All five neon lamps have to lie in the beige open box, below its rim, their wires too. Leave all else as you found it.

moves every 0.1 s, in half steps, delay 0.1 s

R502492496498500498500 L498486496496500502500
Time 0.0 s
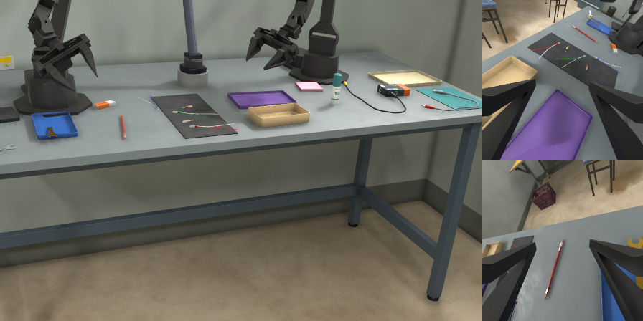C524 R409624634565559452426537444066 L518625704443558443424488564066

L489488487498502502500
L475492474500506502494
L451498455502514502500
R500494496 L431502435502520500489
L414506420502526500500
L403510413502528498496
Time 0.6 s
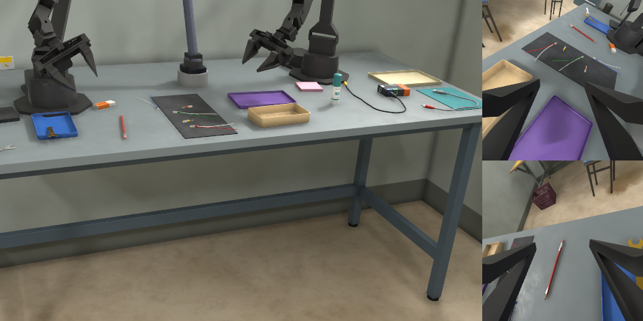C524 R409623634565559452426537444066 L513627698440560447427486567054

L397510410500530496500
L394510408499530494495
L392508404495530490500
L394508402493528489495
L398508402489524487500
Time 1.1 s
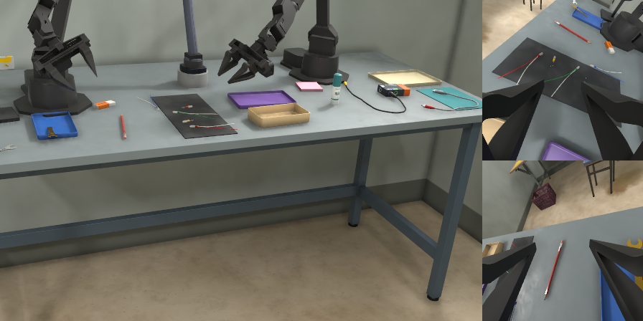C524 R409623634565559452426536444066 L493632681433564461440485579045

L400508403486522485500
L409510413484516481500
L424512427484512478500
L445510449485508475500
L465506467487504475497
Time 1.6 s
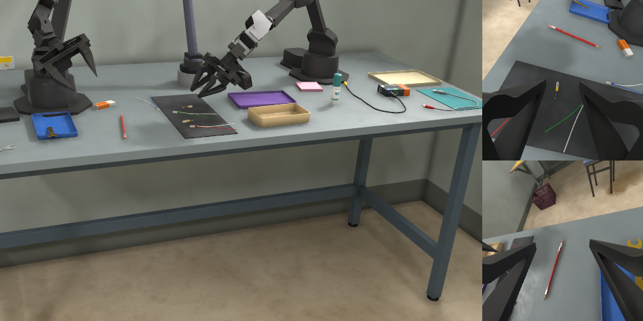C524 R409623634565559452426536444066 L475638663437570466450496586040

L482496480490502483500
L491488487
hold
hold
hold
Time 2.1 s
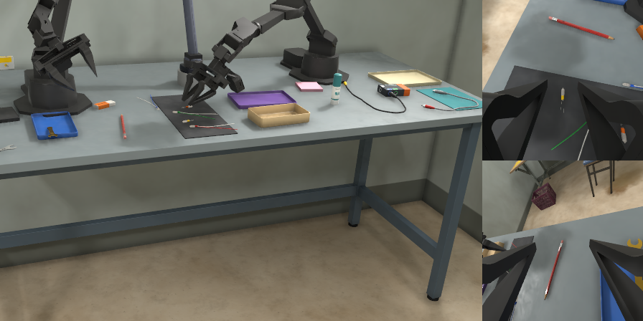C524 R409623634565559452426536444066 L471643660445576465451505587037

L495474492496500502500
hold
hold
L494494497496500502490
R502494498 L492514499496500502479
L490538501
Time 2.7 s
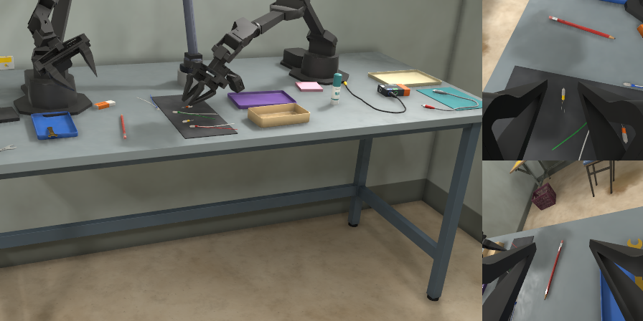C524 R409623634565559452426536444066 L471643659446576465451505587037

L488556505500502502500
L488552505
L492540503
L494518499498500502500
hold
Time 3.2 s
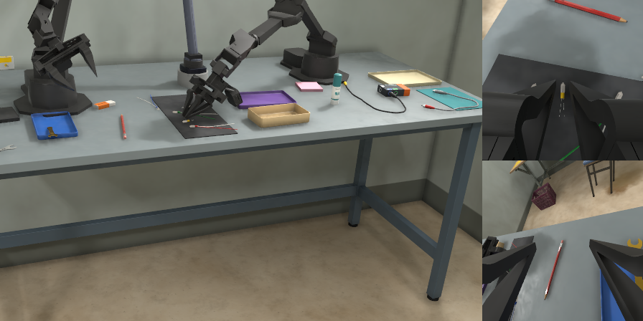C524 R409623634565559452426536444066 L470654660445577466452505588016

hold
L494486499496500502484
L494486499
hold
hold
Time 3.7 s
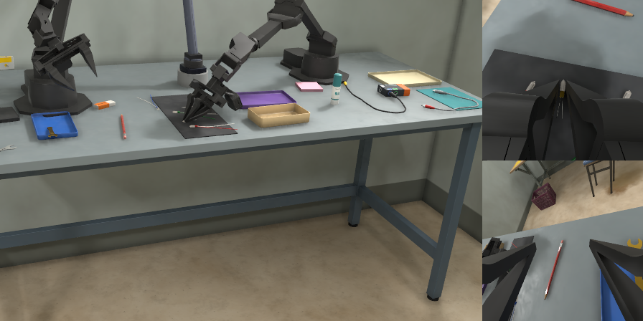C524 R409623634565559452426537444066 L471656659446576465452505587005

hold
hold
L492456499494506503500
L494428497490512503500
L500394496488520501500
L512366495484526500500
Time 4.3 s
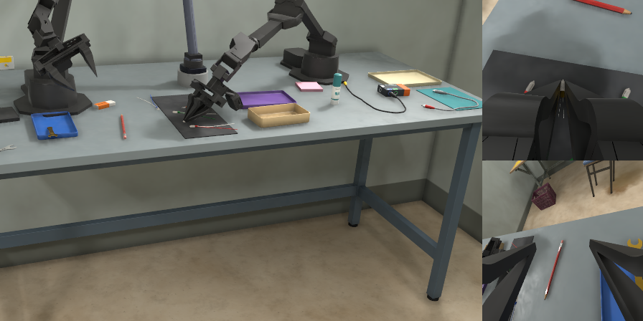C524 R409623634565559452426537444066 L471656660445577467455506589004

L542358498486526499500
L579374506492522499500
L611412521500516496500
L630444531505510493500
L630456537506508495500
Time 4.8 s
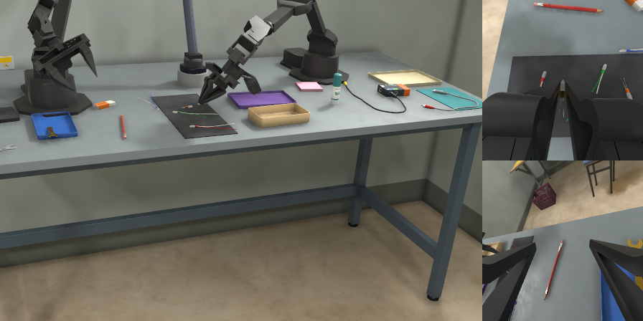C524 R409623634565559452426537444066 L483644664445580476473510596005

L627458540506508497500
L623456540504508500500
L623456540504506502500
L622454538502504504500
L622456538501502506500
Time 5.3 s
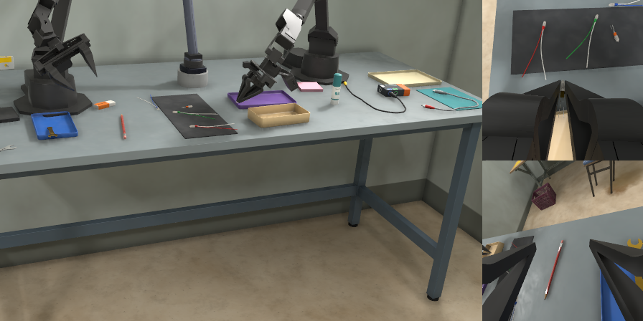C524 R409623634565559452426537444066 L510643672447584486479504598005

L620460538501502508500
L618468538499504510500
L600484534495510513500
L575500527491516515500
L542506518489518515500
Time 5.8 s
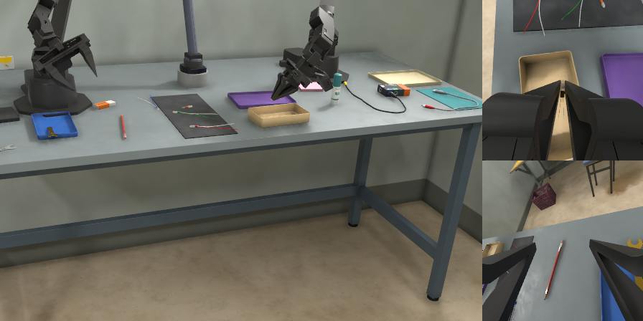C524 R409623634565559452426537444066 L534643679443582491485501599005

L519504510489516513500
L504500504493510509500
hold
L498496500
hold
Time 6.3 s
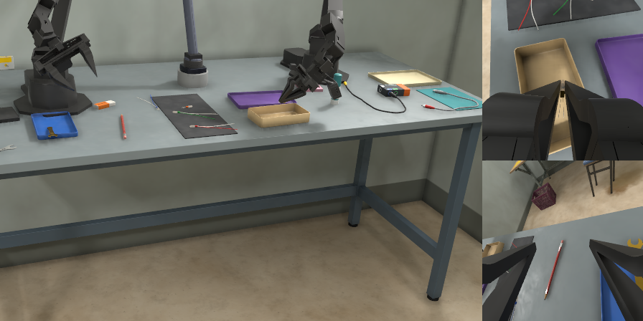C524 R409623634565559452426537444066 L538645681438578492494505600005

L498496500500500502500
L498506502
L496518502
L496530502
L496534500
L496532498
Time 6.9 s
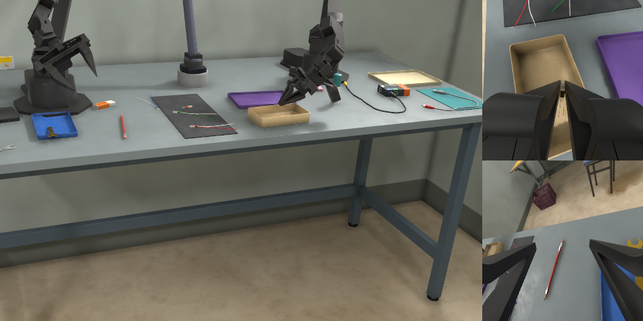C524 R409623634565559452426537444066 L537649682437578493494504600005

L496528498498498502510
hold
L496506498
hold
L496496498
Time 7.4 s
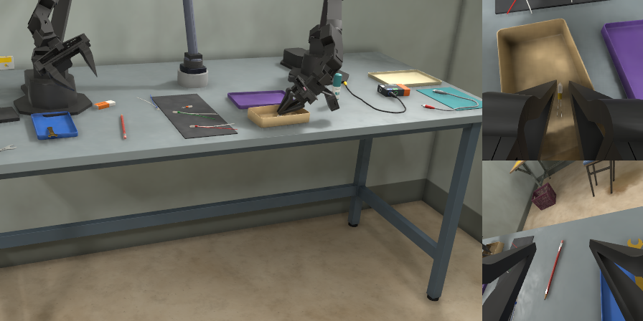C524 R409623634565559452426537444066 L537654682437577492493504600015

hold
hold
L495468492
L497440486498496502500
L494408477498494500500
L487380467496494500500
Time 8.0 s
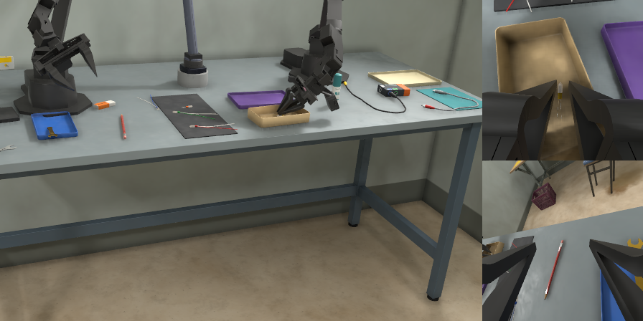C524 R409623634565559452426537444066 L537654682437577494492502600015

L457380468494500499500
L421398474496508498503
L386430483494516499500
L364458489494522499503
L359484494496522498500
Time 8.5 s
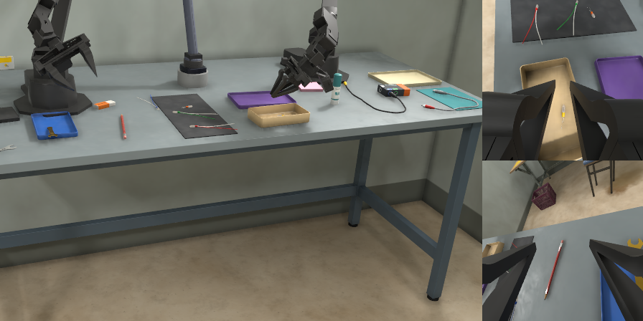C524 R409623634565559452426537444066 L529639678438578495491499600018

L359494494496522500500
L361492494494520501500
L364490491492518503504
L364490491492516503500
L362490492490514505500
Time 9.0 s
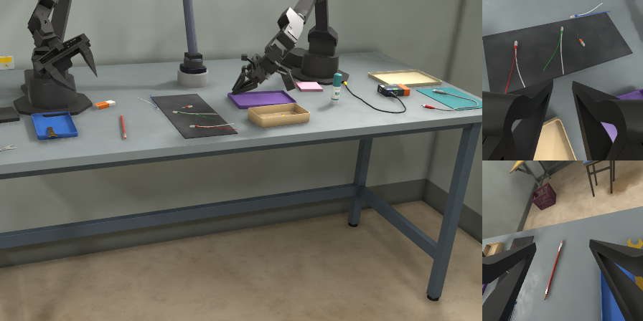C524 R409623634565559452426537444066 L501640678439579503505500600024

L360490492488514505500
L361490494487512507504
L367492493487510507500
L379496492489504507500
L409502491494496505500
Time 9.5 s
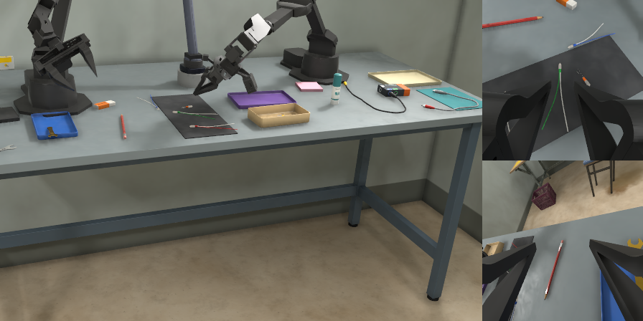C524 R409623634565559452426537444066 L474642678437578505514505599028

L441504492498492502500
L469496491
hold
L495480490496498502500
hold
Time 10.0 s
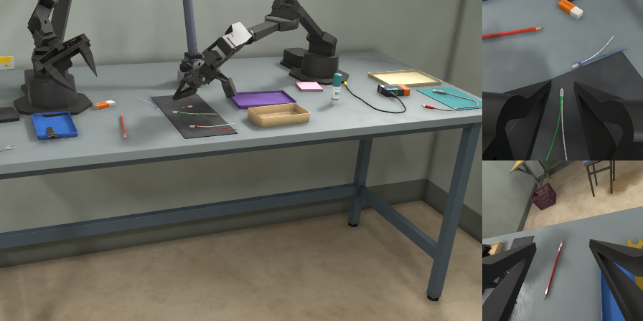C524 R409623634565559452426537444066 L462646677437578503511505599028

hold
L498494496496498502494
L500512498498498502488
L502530500
L504536502
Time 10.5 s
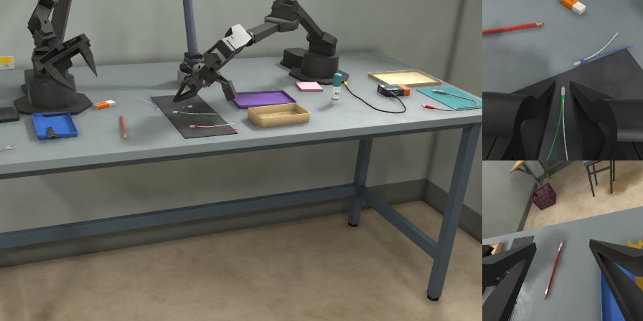C524 R409623634565559452426537444066 L462649677438578502510505599016

L504536500498498502500
L504530498
L502514496
hold
hold
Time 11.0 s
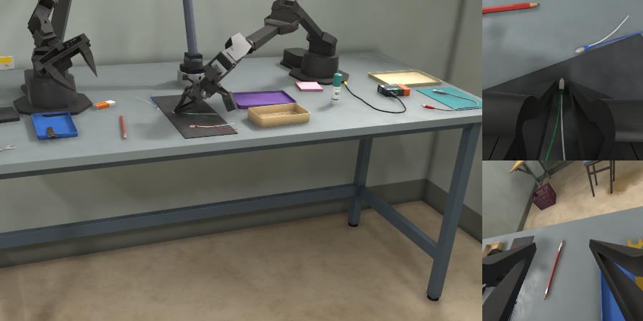C524 R409623634565559452426537444066 L463657678437578502509505599016

L500494496498498502484
hold
hold
hold
hold
